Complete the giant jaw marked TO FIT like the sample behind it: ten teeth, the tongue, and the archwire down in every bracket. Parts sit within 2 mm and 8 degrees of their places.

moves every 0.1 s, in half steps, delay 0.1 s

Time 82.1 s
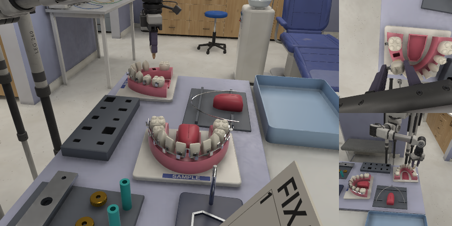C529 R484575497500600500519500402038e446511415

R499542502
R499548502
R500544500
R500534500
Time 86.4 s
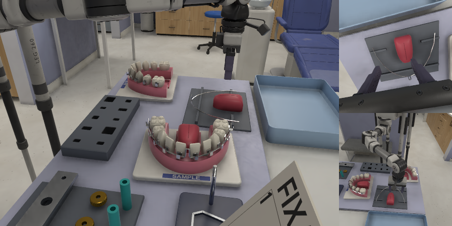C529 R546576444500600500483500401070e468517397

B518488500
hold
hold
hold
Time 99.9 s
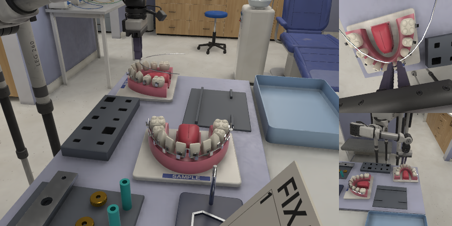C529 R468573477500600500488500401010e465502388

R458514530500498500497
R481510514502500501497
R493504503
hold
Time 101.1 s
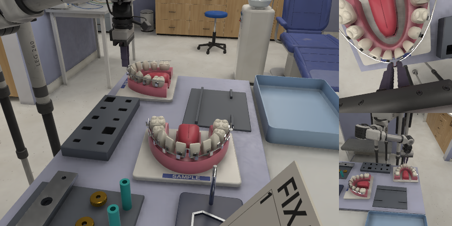C529 R460582482500600500490500401010e468505393

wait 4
R501502498
R501506498
R500508500
R500508500
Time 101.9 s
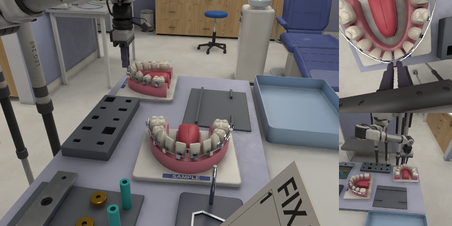C529 R460583482500600500490500401010e468506393

R500510500
R500512500
R502512501
hold
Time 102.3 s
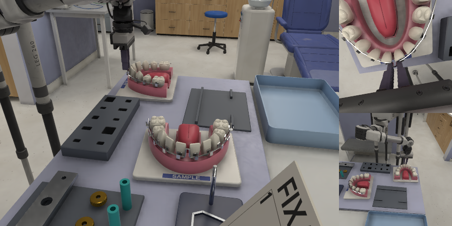C529 R461586481500600500490500401010e469507393

hold
hold
R500500500500500500510
R500500500500500500507
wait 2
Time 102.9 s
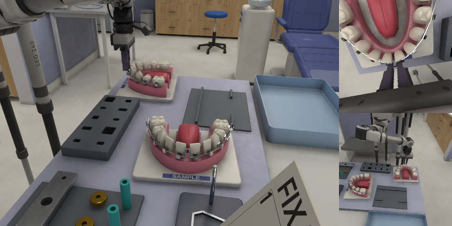C529 R461586482500600500490500401015e469507393

hold
hold
R500492500
R500476500
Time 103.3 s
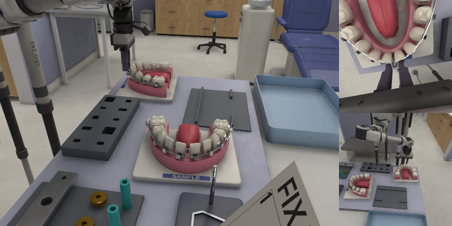C529 R461585482500600500490500401017e469506393

R501454498
R503436499
R513428499
R527428499e490486490
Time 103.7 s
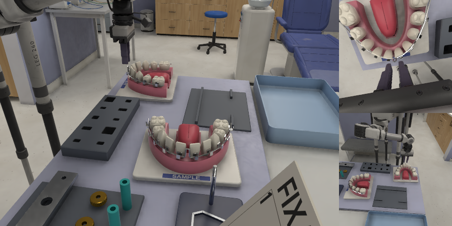C529 R462573481500600500490500401017e466501392

R544436496500502500540e496504488
R558448493500500500540e498506492
R566456492498500499540e498498496
R571460492498500499540
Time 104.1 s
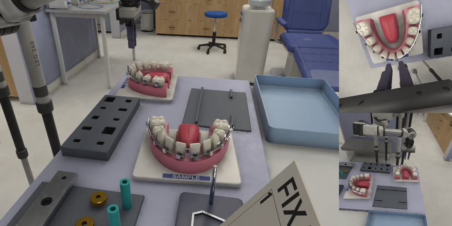C529 R472562480500600500489500401031e465501390

R562466494500500500529
R549474495
R531484497
hold
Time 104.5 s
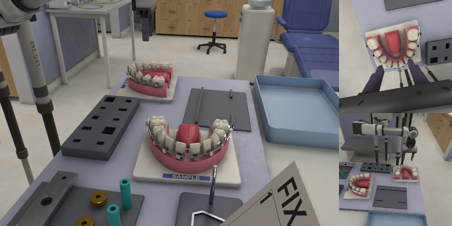C529 R482556479499600500489500401057e465500390

hold
R500500500
hold
hold
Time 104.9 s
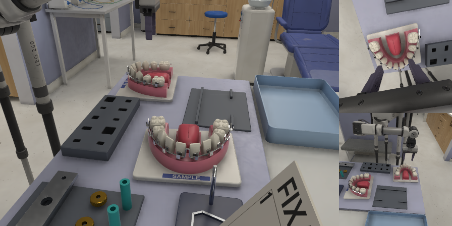C529 R483556479500600500490500401060e465500390

hold
hold
hold
hold
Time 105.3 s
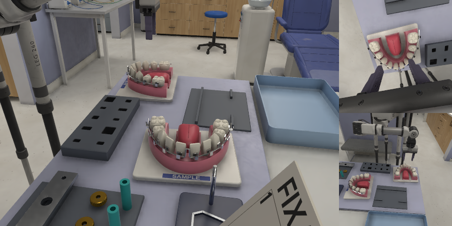C529 R483556479500600500490500401060e465500390

hold
hold
hold
hold
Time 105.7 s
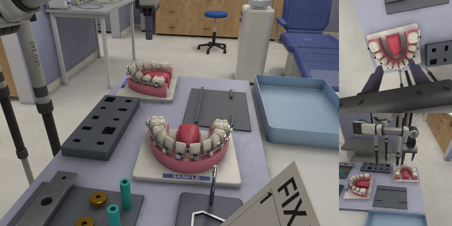C529 R483556479500600500490500401060e465500390

done
